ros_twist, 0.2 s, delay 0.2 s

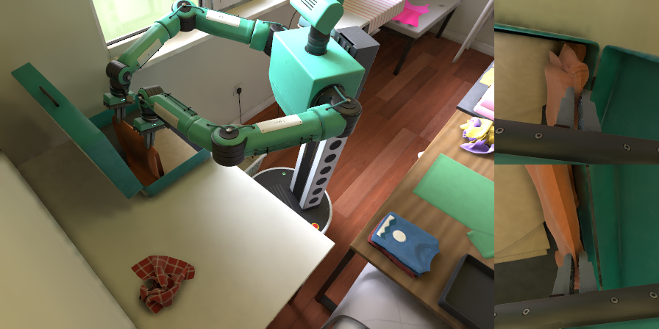R 781 -217 998, 25 12 -96, 87 41 27, 7. L 695 -45 995, 24 11 -96, 88 40 27, 7. Base. Camera 690 846 1896, -27 -58 -77, -93 37 5

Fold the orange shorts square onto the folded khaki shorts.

right_twist: {linear: {x: -0.097, y: -0.045, z: -0.070}, angular: {x: 0.00, y: 0.02, z: 0.00}}
right_gripper: {position: 0.006}
left_twist: {linear: {x: -0.100, y: -0.041, z: -0.069}, angular: {x: 0.00, y: 0.00, z: 0.00}}
left_gripper: {position: 0.005}
cmd_vel: {linear: {x: 0.000, y: 0.000}, angular: {z: 0.00}}
